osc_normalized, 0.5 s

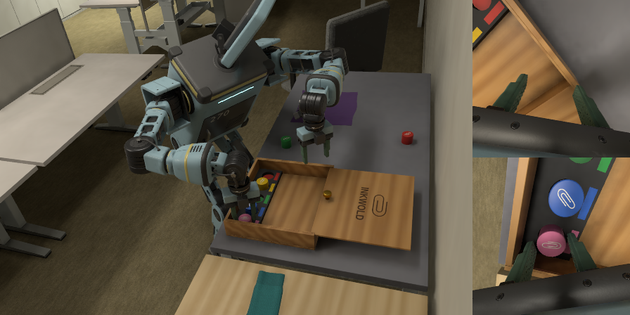R 577 -289 52, -1 0 -100, 45 89 0, 49. L 572 36 118, 1 1 -100, 30 95 1, 70. Base. Camera 1469 -824 1017, -70 42 -57, 59 80 -13

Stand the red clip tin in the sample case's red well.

[-0.113, 0.180, 0.387, 0.002, -0.005, 0.027, -0.26, 0.128, 0.730, 0.004, -0.006, -0.006, 0.395, -0.28, 0.000, 0.000, 0.000]
